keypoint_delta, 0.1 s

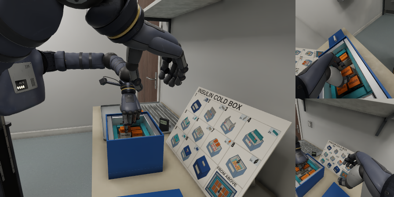R 10 64 363, 1 88 47, 85 -26 46, 44, tips 15 17 124, 21 76 125, 4 76 125, -13 76 121, -27 79 109. L -84 314 673, -6 100 5, -25 -6 97, 11, tips 15 -29 124, 15 -64 126, 6 -45 63, -10 -43 56, -22 -42 51. Base. Camera 435, 0 27 96, 100 -2 0

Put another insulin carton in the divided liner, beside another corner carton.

R500501500504498502496501498t500500499m500499500r500500500l500500500 L490509510513503477508499497t501494498i500505499m500500500r500500500l501501501 B500500500
